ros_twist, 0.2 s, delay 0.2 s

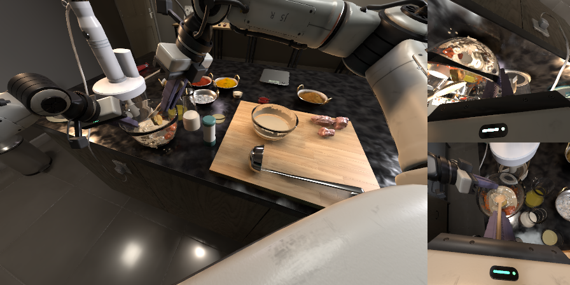R 531 -42 171, 30 43 -85, 54 -81 -23, 10. L 630 97 62, 54 -30 -79, 21 95 -22, 11. Base. Head -22 47. Camera 144 -30 400, 63 -26 -73, -38 -93 0

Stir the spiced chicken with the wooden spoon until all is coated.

right_twist: {linear: {x: 0.016, y: 0.050, z: -0.013}, angular: {x: -0.21, y: 0.55, z: -0.39}}
right_gripper: {position: 0.001}
left_twist: {linear: {x: 0.000, y: 0.000, z: 0.000}, angular: {x: 0.00, y: 0.00, z: 0.00}}
left_gripper: {position: 0.000}
cmd_vel: {linear: {x: 0.000, y: 0.000}, angular: {z: 0.00}}
head: {pan: 0.00, tilt: 0.00}
